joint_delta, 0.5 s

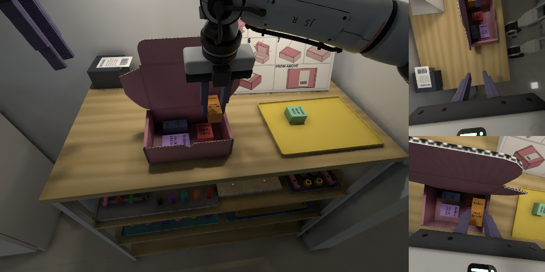R joints 96 25 -85 92 -95 93 -113, 523 -86 101, 20 0 -98, 0 -100 0, 33. L joints 126 25 -124 52 -45 94 -70, 573 228 234, -1 -18 -98, -100 2 0, 34. Torso joints 256. Head -8 48. Camera 148 -11 424, 66 -9 -74, -14 -99 0

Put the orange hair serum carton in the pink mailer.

R465469475490465466528467 L500501500501500500500500 E500500
